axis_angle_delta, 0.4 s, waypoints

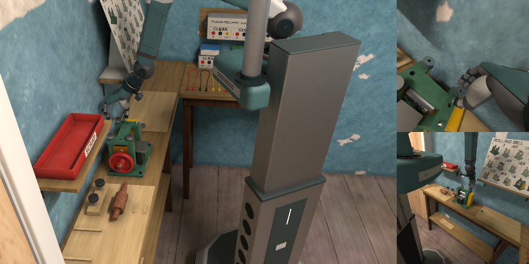R 323 490 173, 5 -2 -100, 43 90 0, 35, tips 16 22 124, 24 72 126, 6 72 125. Base. Camera -790 653 890, 74 -33 -58, -39 -92 2

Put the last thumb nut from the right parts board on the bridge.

position: -0.5 -0.9 2.2; rotation: 0.90 -0.32 -0.30 1.7; gripper: 3.8; thumb: -0.1 -0.2 0.0; index: 0.0 0.2 0.0; middle: 0.0 0.1 0.0
base: 0.0 0.0 0.0
